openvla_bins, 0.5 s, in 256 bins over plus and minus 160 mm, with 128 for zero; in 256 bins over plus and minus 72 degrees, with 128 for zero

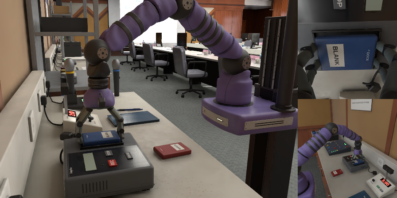R -150 111 829, -1 97 24, -95 6 -29, 107, tips 18 -63 148, 18 60 147, -18 60 147, -18 -62 147. Camera 399, 0 -97 -24

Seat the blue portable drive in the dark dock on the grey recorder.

128 128 128 128 128 128 247 128 121 127 128 136 128 128 136 128 128 121 128
